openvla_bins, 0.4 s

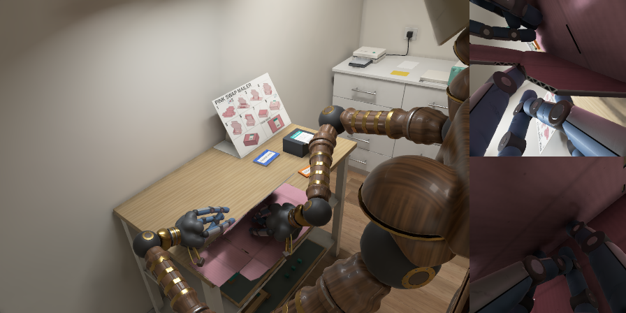R 99 251 1200, -49 33 81, -55 -83 1, 0, tips 0 28 159, 33 14 189, -1 36 190, -31 15 189. L -41 228 1193, 80 -13 59, 5 99 16, 0, tips 0 -27 161, 30 -6 189, -1 -36 190, -32 -4 189. Base. Camera 1683, -10 -84 -54

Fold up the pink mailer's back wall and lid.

130 130 128 146 118 143 0 128 130 128 128 124 129 128 128 128 129 124 127 140 135 133 114 120 143 0 128 129 129 128 128 128 128 128 128 128 128 128 128 128 128
